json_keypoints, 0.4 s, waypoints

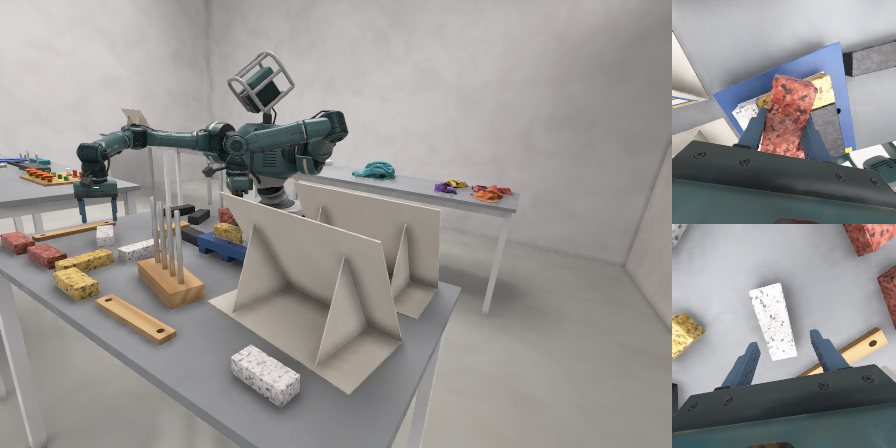R 550 -331 76, 2 -1 -100, 75 -66 2, 70. L 476 128 141, 1 0 -100, -75 -66 -1, 45. Base. Camera 1346 663 432, -93 -23 -29, -27 96 8
{"right": {"points": [548.3, -330.4, 195.6, 516.4, -301.6, 74.9, 584.0, -360.9, 76.4]}, "left": {"points": [474.4, 127.8, 260.8, 451.3, 106.7, 140.5, 500.2, 149.3, 141.1]}, "base": [0.0, 0.0, 0.000]}

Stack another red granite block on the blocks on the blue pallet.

{"right": {"points": [548.0, -330.4, 195.7, 516.2, -301.7, 75.0, 583.7, -360.9, 76.5]}, "left": {"points": [432.6, 185.5, 258.8, 422.7, 160.9, 138.6, 445.7, 210.8, 139.0]}, "base": [-0.2, 0.2, 0.000]}
